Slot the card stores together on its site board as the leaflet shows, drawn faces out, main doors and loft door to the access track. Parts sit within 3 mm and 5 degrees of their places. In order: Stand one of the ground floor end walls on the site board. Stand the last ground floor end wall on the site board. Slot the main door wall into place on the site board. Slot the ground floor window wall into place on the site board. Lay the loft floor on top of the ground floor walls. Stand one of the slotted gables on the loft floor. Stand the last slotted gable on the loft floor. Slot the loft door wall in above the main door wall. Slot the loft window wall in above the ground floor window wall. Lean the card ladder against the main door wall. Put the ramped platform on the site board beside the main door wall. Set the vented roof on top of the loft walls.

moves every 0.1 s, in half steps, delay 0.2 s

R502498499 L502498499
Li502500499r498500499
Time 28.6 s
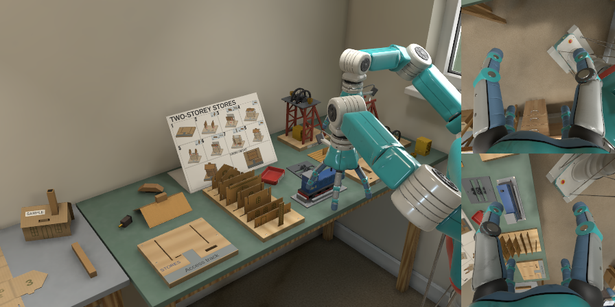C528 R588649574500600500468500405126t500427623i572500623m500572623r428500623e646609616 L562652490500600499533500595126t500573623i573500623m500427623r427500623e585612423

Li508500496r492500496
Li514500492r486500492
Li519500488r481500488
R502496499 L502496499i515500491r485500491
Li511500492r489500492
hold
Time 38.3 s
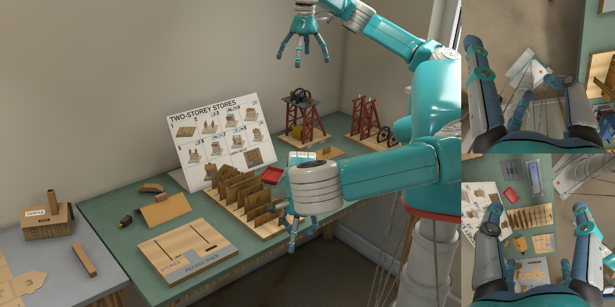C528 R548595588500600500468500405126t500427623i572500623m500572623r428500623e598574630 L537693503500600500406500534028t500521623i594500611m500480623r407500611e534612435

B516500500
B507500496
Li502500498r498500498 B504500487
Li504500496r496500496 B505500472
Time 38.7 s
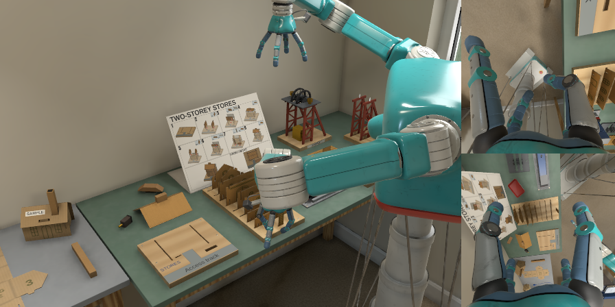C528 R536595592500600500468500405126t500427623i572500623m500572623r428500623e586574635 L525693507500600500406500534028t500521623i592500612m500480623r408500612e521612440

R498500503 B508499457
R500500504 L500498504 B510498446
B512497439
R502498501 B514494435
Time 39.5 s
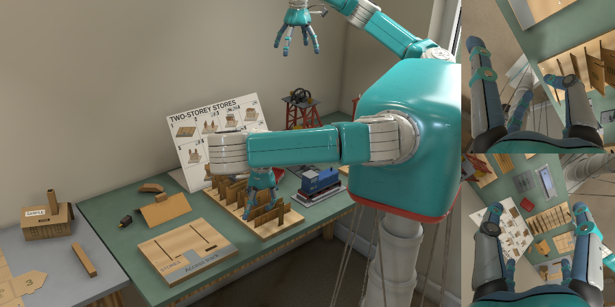C528 R550594615500600500444500417126t500427623i572500623m500572623r428500623e611574644 L517692535500600500418500557028t500521623i592500612m500480623r408500612e493612476

B512482456
B509480465
L502498498 B507478476
R500496496 B505475487
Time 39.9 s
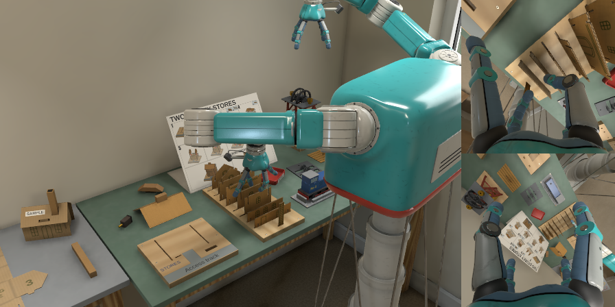C528 R564594632500600500427500431126t500427623i572500623m500572623r428500623e630574647 L514692562500600500433500574028t500521623i592500612m500480623r408500612e478612509

B502474499
hold
L502496494
hold
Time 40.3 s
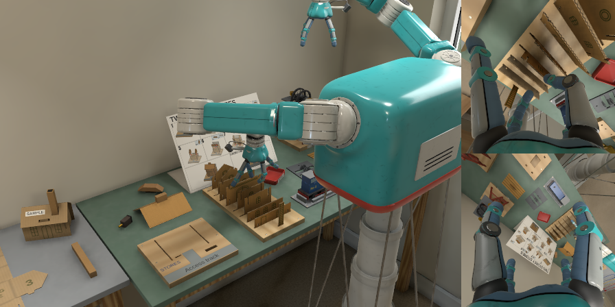C528 R571595640500600500420499440126t500427623i572500623m500572623r428500623e636574647 L514693576500600500441500581028t500521623i592500612m500480623r408500612e473613522

hold
L500498502
hold
hold
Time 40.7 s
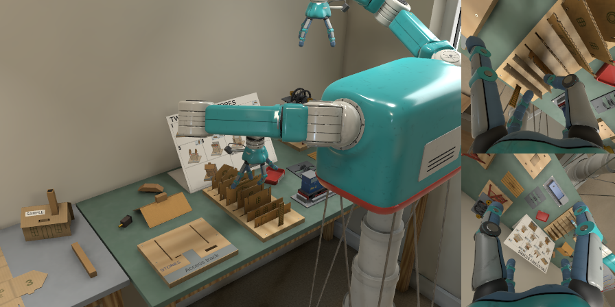C528 R570594638500600500422500438126t500427623i572500623m500572623r428500623e634574647 L514693573500600500439500580028t500521623i592500612m500480623r408500612e474612519

hold
hold
hold
B500500500 E502501
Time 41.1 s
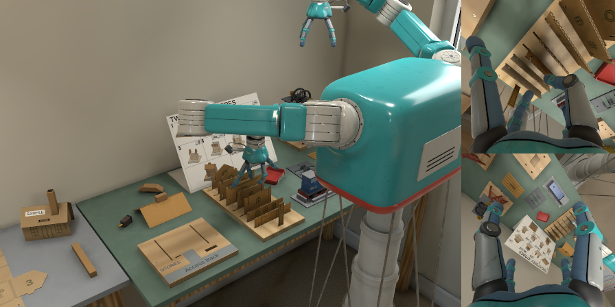C528 R571594639500600500421500439126t500427623i572500623m500572623r428500623e635574647 L515693574500600500440500580028t500521623i592500612m500480623r408500612e474612520

E516502
E543504
E576506
E607508
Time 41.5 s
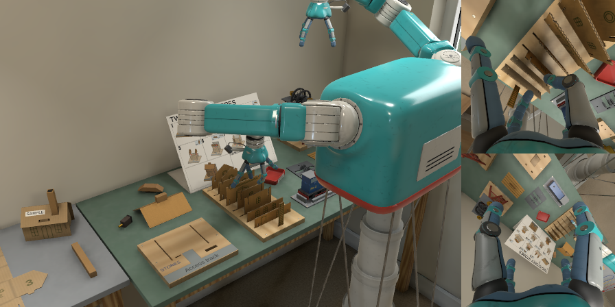C528 R571594639500600500421500439126t500427623i572500623m500572623r428500623e635574647 L514693574500600500440500580028t500521623i592500612m500480623r408500612e474612520

E632510
E649511
E655512
E650511
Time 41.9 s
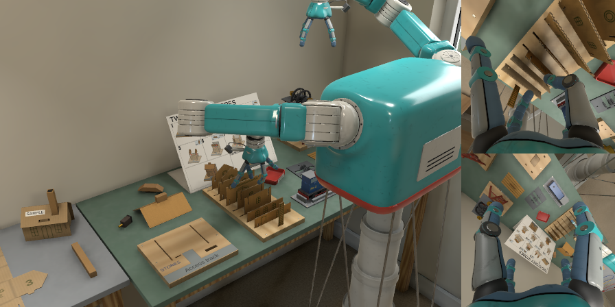C528 R571594639500600500421500439126t500427623i572500623m500572623r428500623e635574647 L514693574500600500440500580028t500521623i592500612m500480623r408500612e474612520

E634510
E609508
E576506
hold
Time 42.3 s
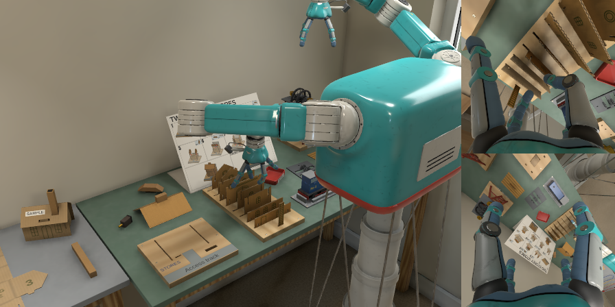C528 R571594639500600500421500439126t500427623i572500623m500572623r428500623e635574647 L514693574500600500440500580028t500521623i592500612m500480623r408500612e474612520

hold
hold
hold
hold
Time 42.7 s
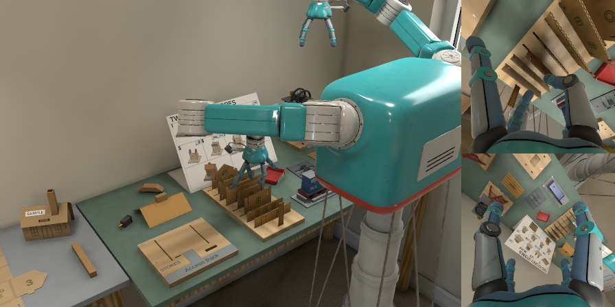C528 R571594639500600500421500439126t500427623i572500623m500572623r428500623e635574647 L514693574500600500440500580028t500521623i592500612m500480623r408500612e474612520

hold
hold
L515516508500502500500
L524536515
L521540512
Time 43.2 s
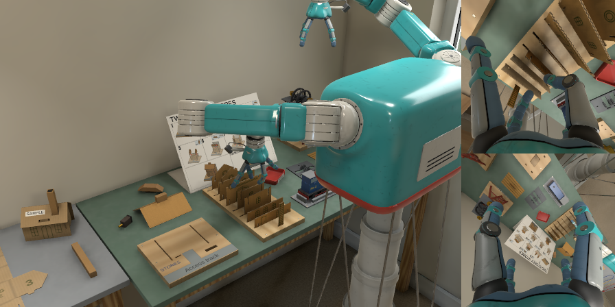C528 R571594639500600500421500439126t500427623i572500623m500572623r428500623e635574647 L514693574500600500440500580028t500521623i592500612m500480623r408500612e474612520

L508532504
L502520499
L501510497
hold
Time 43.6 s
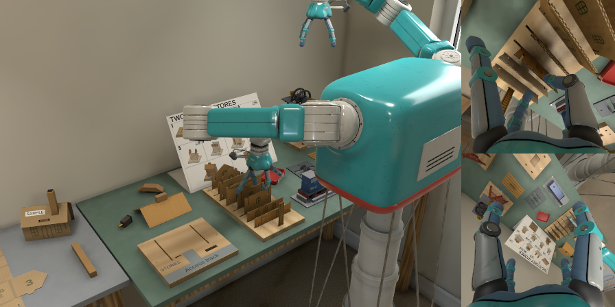C528 R571594639500600500421500439126t500427623i572500623m500572623r428500623e635574647 L518701576500600500441500581028t500521623i592500612m500480623r408500612e476618525

hold
hold
L498516501500502500500t500495500m500504500
L497534503500504500500m500505500
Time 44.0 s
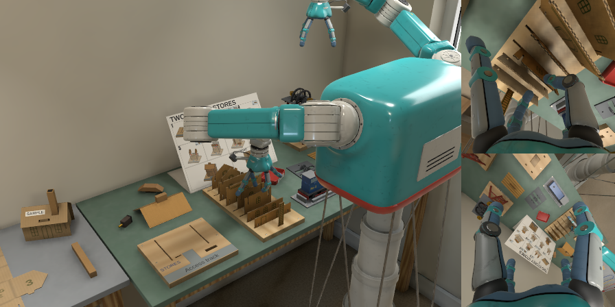C528 R571594639500600500421500439126t500427623i572500623m500572623r428500623e635574647 L518702576500600500441500581028t500521623i592500612m500480623r408500612e477619525

L497538503t500495500m500505500
L498528501t500495500m500505500
L501514497t500495500m500505500
Lt500495500m500505500
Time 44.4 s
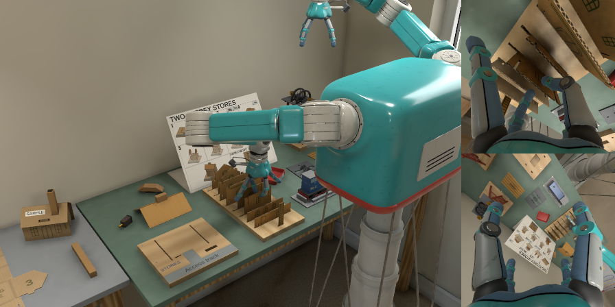C528 R571594639500600500421500439126t500427623i572500623m500572623r428500623e635574647 L517709577500600500442500582018t500516623i592500612m500484623r408500612e478623525

L502498499t500495500m500506500
Lt500495500m500506500
Lt500495500m500506500
Lt500495500m500506500
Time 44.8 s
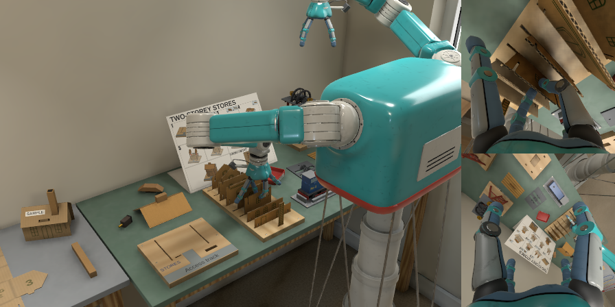C528 R571594639500600500421500439126t500427623i572500623m500572623r428500623e635574647 L517710577500600500442500582008t500510623i592500612m500489624r408500612e478624525

Lt500497499m500505498
Lt500495496i503500498m500509494r497500498
Lt500492494i499500500m500514490r501500500
Lt500491494i497500503r503500503
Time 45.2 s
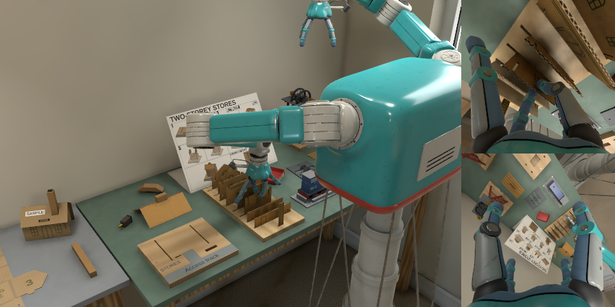C528 R571594639500600500421500439126t500427623i572500623m500572623r428500623e635574647 L517710577500600500442500582000t500506624i592500612m500493624r408500612e478624525

L499494498t500491495i495500504r505500504
L499472496i495500504m500512493r505500504
L491452492i494500504r506500504
L458458470
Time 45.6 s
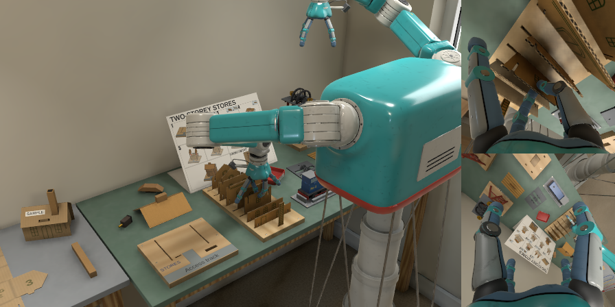C528 R571594639500600500421500439126t500427623i572500623m500572623r428500623e635574647 L517709577500600500442500582000t500506623i590500614m500494623r410500614e478624525

L423476445500494500500i496500502r504500502e467458425
L403488429500478500500i496500503r505500503
L398492428500462500500i495500503r505500503
L398496426500444500500
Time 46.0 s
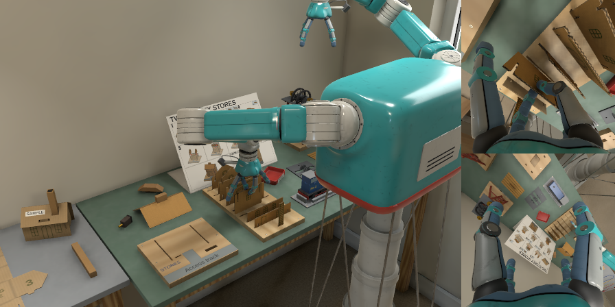C528 R571594639500600500421500439126t500427623i572500623m500572623r428500623e635574647 L506702569500600500439500580000t500506623i584500618m500494623r417500618e473617516

L396496429500430500500i500500499r503500501
L396496429500424500500i500500499
L396496427500422500500i499500500r502500501e502472423
L396494427501422502500i495500502r503500501
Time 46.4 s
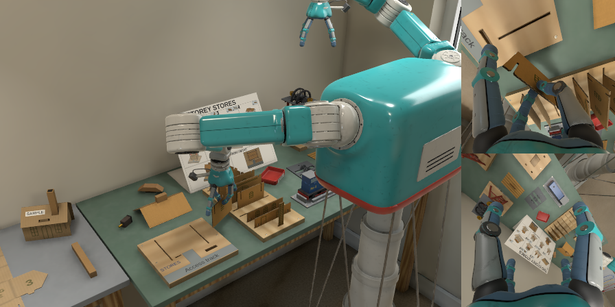C528 R571594639500600500421500439126t500427623i572500623m500572623r428500623e635574647 L486702556500600500415500553000t500506623i579500620m500494623r421500620e469612495

L396494429501424502500
L396496427500424500500
L399494430502426499500
L410494437500432500500
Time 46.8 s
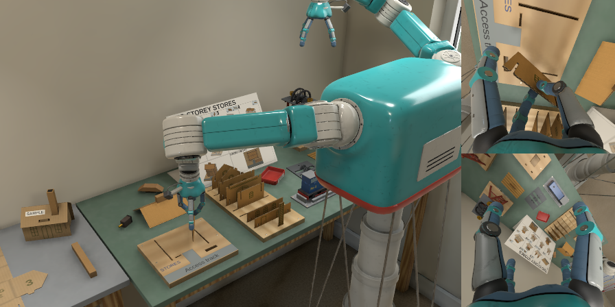C528 R571594639500600500421500439126t500427623i572500623m500572623r428500623e635574647 L464701540499600500400499498000t500506623i577500621m500494623r424500622e470607480

L424496447500444500500
L453504465500464500500
L477512482501482502500
L494512494
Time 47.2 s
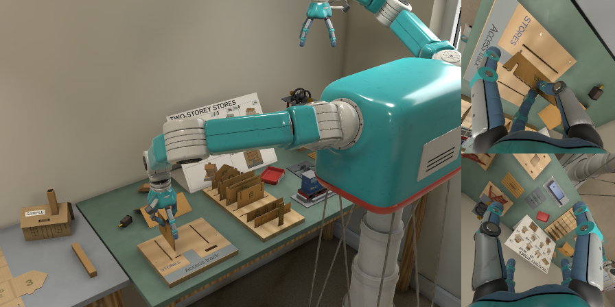C528 R571594639500600500421500439126t500427623i572500623m500572623r428500623e635574647 L443701526500600500415500447000t500506623i576500621m500494623r425500622e472606474

L497508497500498500500
hold
hold
hold
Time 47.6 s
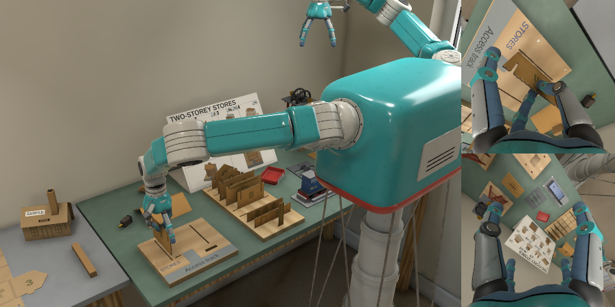C528 R571594639500600500421500439126t500427623i572500623m500572623r428500623e635574647 L441704524500600501418500442000t500506623i576500621m500494623r425500622e472607474

L502500499
L502504499
L499508498
L497508499497500499500
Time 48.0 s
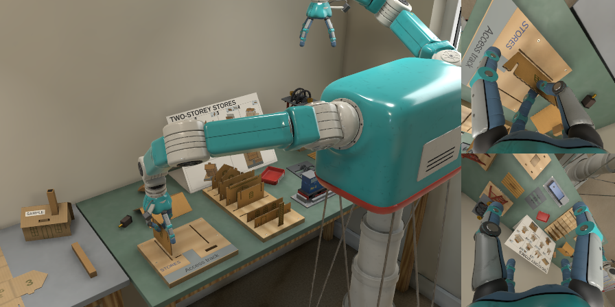C528 R571594639500600500421500439126t500427623i572500623m500572623r428500623e635574647 L441704524500600501418500442000t500506623i576500621m500494623r425500622e472608474

L499508498
L499508498
L499510498
L501510497
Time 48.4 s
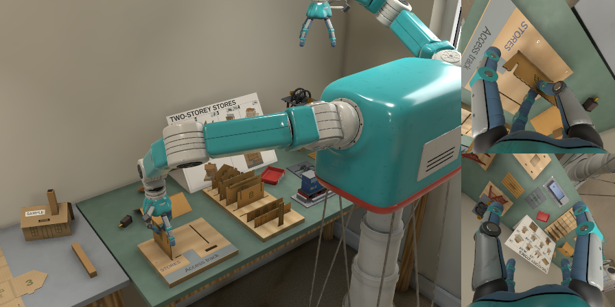C528 R571594639500600500421500439126t500427623i572500623m500572623r428500623e635574647 L441706524500600499418500442000t500506623i576500621m500494623r425500622e472609475

L501508497
L500508500
L500498500
hold
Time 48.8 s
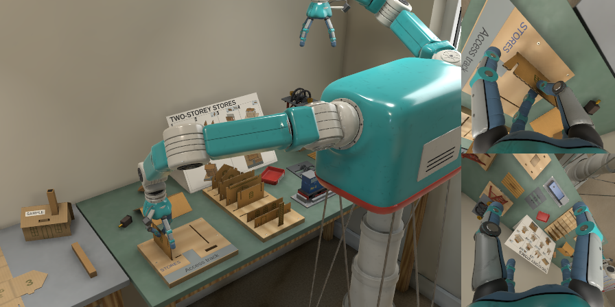C528 R571594639500600500421500439126t500427623i572500623m500572623r428500623e635574647 L441708524500600499418500442000t500506623i576500621m500494623r425500622e471611476

hold
hold
hold
hold
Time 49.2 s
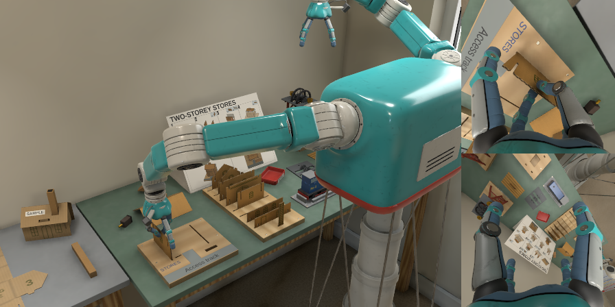C528 R571594639500600500421500439126t500427623i572500623m500572623r428500623e635574647 L441709524500600499418500442000t500506623i576500621m500494623r425500622e471611476

L500496500
L500490500
L500486500
L501486497
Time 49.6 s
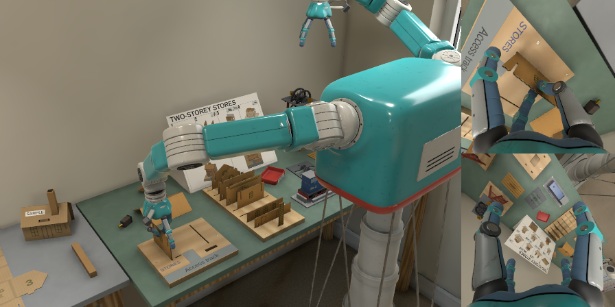C528 R571594639500600500421500439126t500427623i572500623m500572623r428500623e635574647 L441708524500600499418500442000t500506623i576500621m500494623r425500622e471611476

L501490497
L500494500
L500496500
hold
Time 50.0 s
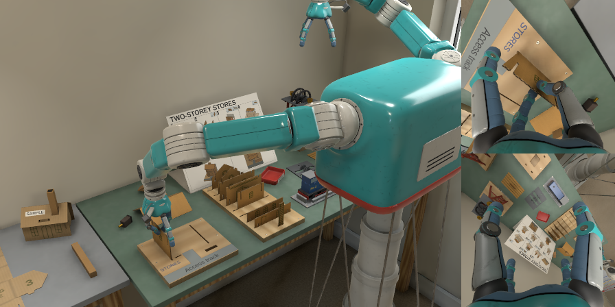C528 R571594639500600500421500439126t500427623i572500623m500572623r428500623e635574647 L440706524500600499418500442000t500506623i576500621m500494623r425500622e472610475

hold
L502500499499500498500
L504502499497500497500
L504506501
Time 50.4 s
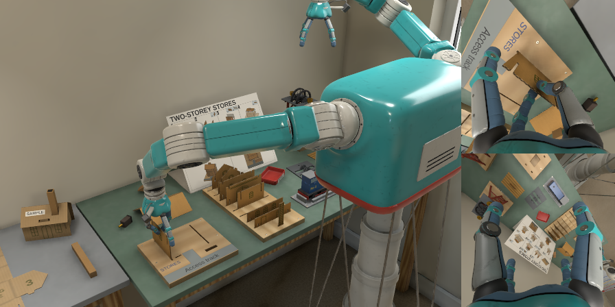C528 R571594639500600500421500439126t500427623i572500623m500572623r428500623e635574647 L440706524500600499418500442000t500506623i576500621m500494623r425500622e472609475

L502508499497500499500
L501510497
L501510497
L502510499
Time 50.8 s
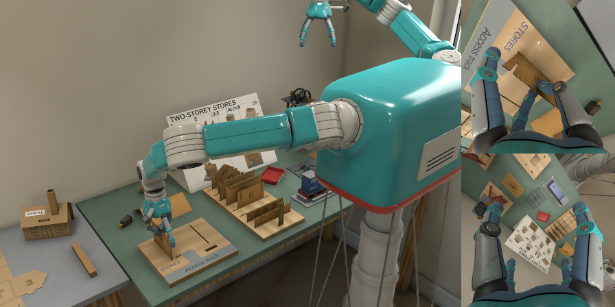C528 R571594639500600500421500439126t500427623i572500623m500572623r428500623e635574647 L441708524502600497418500442000t500506623i576500621m500494623r425500622e471611477

L502508499
L502506499
hold
hold
